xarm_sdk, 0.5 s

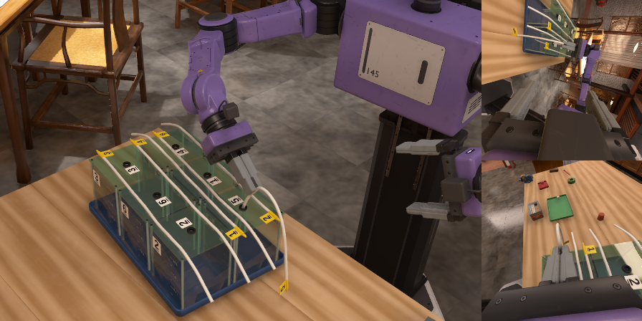R 620 -22 212, 17 80 -58, 98 -21 0, 5. L 565 260 353, -4 -90 -44, -9 -44 89, 94. Camera 1385 564 966, -63 -51 -59, -66 75 5
right.set_servo_cartesian([620.4, -21.7, 211.7, 179.9, -54.8, 77.9])
right.set_gripper_position(45)
left.set_servo_cartesian([565.2, 260.3, 353.4, 116.3, -3.8, -4.4])
left.set_gripper_position(850)

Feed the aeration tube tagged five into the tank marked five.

right.set_servo_cartesian([619.3, -26.4, 197.5, 179.9, -54.7, 77.9])
right.set_gripper_position(52)
left.set_servo_cartesian([565.1, 260.4, 353.4, 116.3, -3.8, -4.4])
